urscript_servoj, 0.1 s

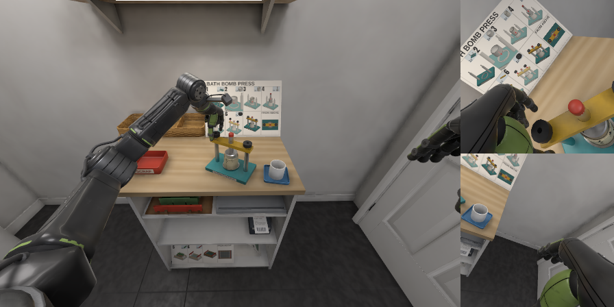R joints 119 61 -73 121 -88 101 -120, 391 -233 303, 0 0 -100, 100 0 0, 96, tips 15 -12 123, 21 106 124, 4 106 125, -13 107 122, -28 104 102. L joints 77 36 -48 75 54 -85 21, 642 255 162, -1 0 -100, -100 9 1, 43, tips 15 -7 125, 15 -87 126, 6 -44 74, -10 -40 66, -22 -39 60. Torso joints 360. Camera 106 26 494, 76 24 -60, 30 -95 0
servoj([2.0814, 1.0594, -1.2740, 2.1109, -1.5367, 1.7549, -2.0958]) # right
rq_move(0) # right
set_thumb([0.015, -0.012, 0.123]) # right
set_index([0.021, 0.106, 0.124]) # right
set_middle([0.004, 0.106, 0.125]) # right
set_ring([-0.013, 0.107, 0.122]) # right
set_little([-0.028, 0.104, 0.102]) # right
servoj([1.3495, 0.6221, -0.8410, 1.3043, 0.9468, -1.4864, 0.3714]) # left
rq_move(141) # left
set_thumb([0.015, -0.007, 0.125]) # left
set_index([0.015, -0.087, 0.126]) # left
set_middle([0.006, -0.044, 0.074]) # left
set_ring([-0.010, -0.040, 0.066]) # left
set_little([-0.022, -0.039, 0.060]) # left
set_torso([0.360])

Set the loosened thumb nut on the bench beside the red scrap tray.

servoj([2.0818, 1.0595, -1.2735, 2.1110, -1.5357, 1.7553, -2.0955]) # right
servoj([1.3464, 0.6256, -0.8402, 1.3140, 0.9444, -1.4856, 0.3771]) # left
set_index([0.015, -0.086, 0.126]) # left
set_middle([0.006, -0.044, 0.075]) # left
